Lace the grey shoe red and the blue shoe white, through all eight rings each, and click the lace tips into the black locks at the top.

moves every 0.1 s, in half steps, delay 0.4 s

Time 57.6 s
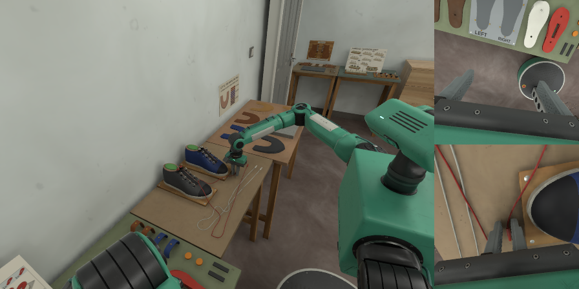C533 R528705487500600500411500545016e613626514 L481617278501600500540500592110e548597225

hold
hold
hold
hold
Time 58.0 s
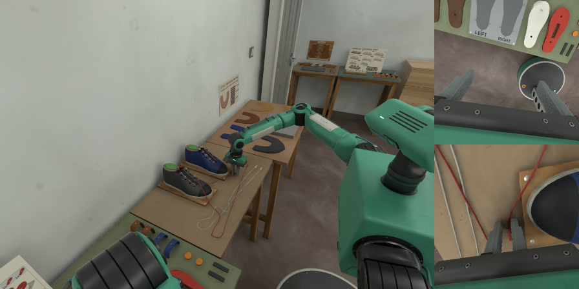C533 R528705487500600500411500545016e613626514 L481617278501600500540500592110e548597225

hold
hold
hold
hold
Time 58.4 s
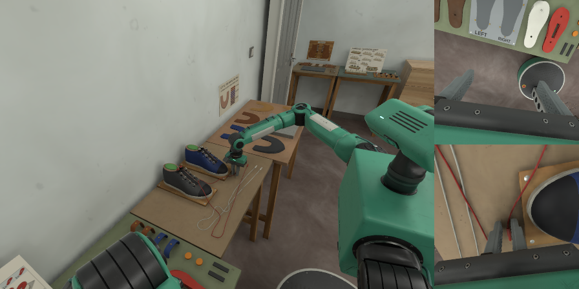C533 R528705487500600500411500545016e613626514 L481617278501600500540500592110e548597225

hold
hold
hold
hold
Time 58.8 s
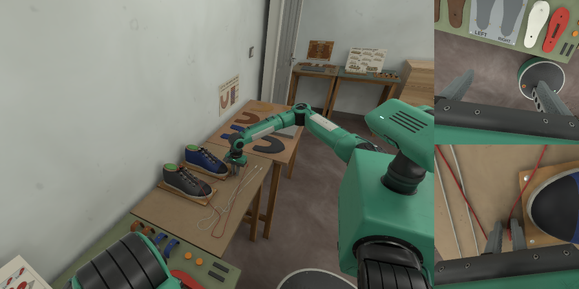C533 R528705487500600500411500545016e613626514 L481617278501600500540500592110e548597225

hold
hold
hold
hold
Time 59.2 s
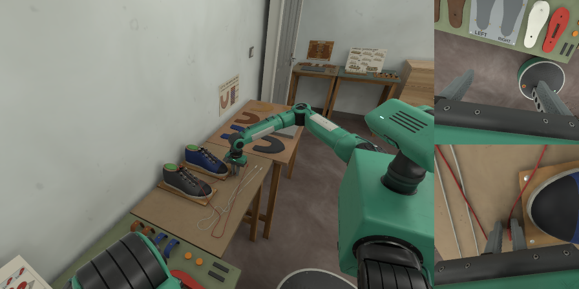C533 R528705487500600500411500545016e613626514 L481617278501600500540500592110e548597225

hold
hold
hold
hold
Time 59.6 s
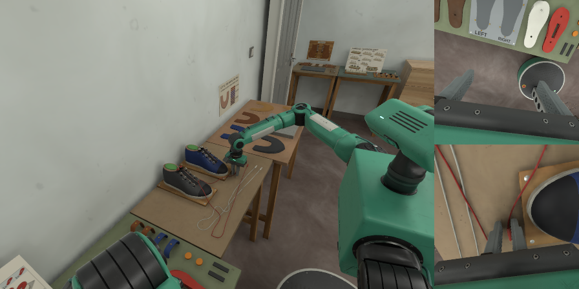C533 R528705487500600500411500545016e613626514 L481617278501600500540500592110e548597225

hold
hold
hold
hold
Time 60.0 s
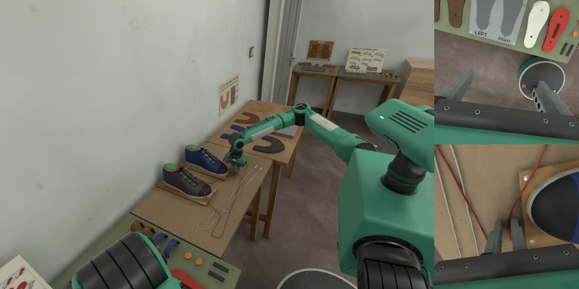C533 R528705487500600500411500545016e613626514 L481617278501600500540500592110e548597225

hold
R502498500500500500484
hold
hold
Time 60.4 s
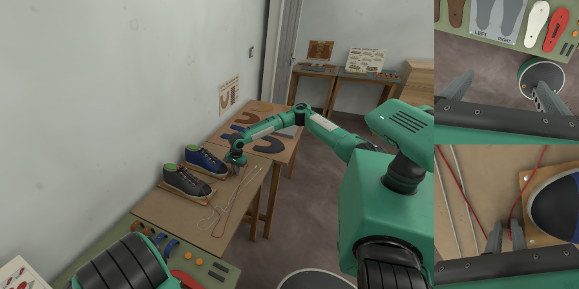C533 R528705487500600500411500545016e613626514 L481617278501600500540500592110e548597225

hold
hold
R505482505
R509462510500502500500
